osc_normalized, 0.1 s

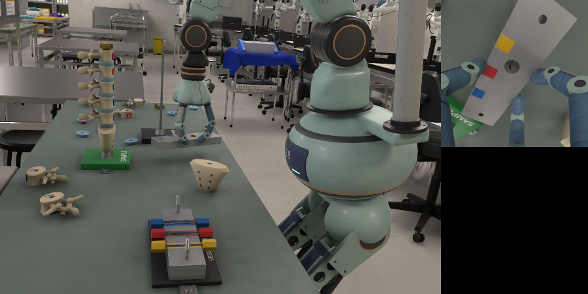R 323 -25 62, 0 0 -100, -35 94 0, 50, tips 0 -45 147, 21 17 144, -20 17 144. Base. Camera 482 1003 378, -22 -93 -31, -98 20 8

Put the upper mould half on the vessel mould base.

[0.013, 0.060, 0.106, 0.001, -0.001, -0.080, 0.51, 0.000, 0.000, 0.000, 0.004, 0.012, 0.003, -0.006, 0.005, 0.004, 0.000, 0.000, 0.000]
